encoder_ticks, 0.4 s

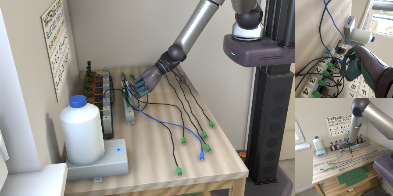R joints -49 54 -29 106 -7 -36 -42, 617 231 961, 78 -30 -56, 30 95 -9, 2, tips 18 35 106, 19 57 109, 6 46 62, -10 43 55, -22 42 51. Torso joints 772. Base. Camera 681 1354 1493, -9 -89 -44, -99 13 -5
1485,2659,1719,3256,1969,1641,1566,2,18,35,106,19,57,109,6,46,62,-10,43,55,-22,42,51,772,0,0,2048

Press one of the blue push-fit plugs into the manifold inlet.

1446,2729,1698,3153,2137,1715,1585,0,20,51,96,21,40,98,6,46,62,-10,43,54,-21,42,51,772,0,0,2048
